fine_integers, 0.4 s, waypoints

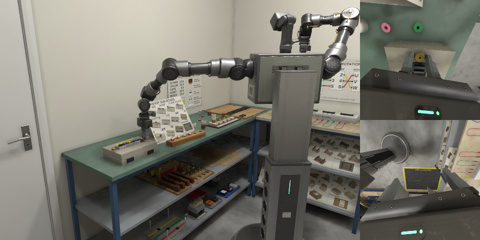R 418 -259 532, 0 0 -100, 90 -44 0, 110. L 164 813 87, 0 0 -100, -76 -65 0, 31. Base. Camera -1510 580 635, 97 0 -25, 0 -100 -1
41788,-25883,53206,-26607,-16668,50,11000,16416,81339,8686,28494,-13158,-20,3139,0,0,0

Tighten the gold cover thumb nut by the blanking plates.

41787,-25898,53205,-26604,-16667,50,11000,16310,81372,8770,29090,-11778,-26,3811,-22,0,-6
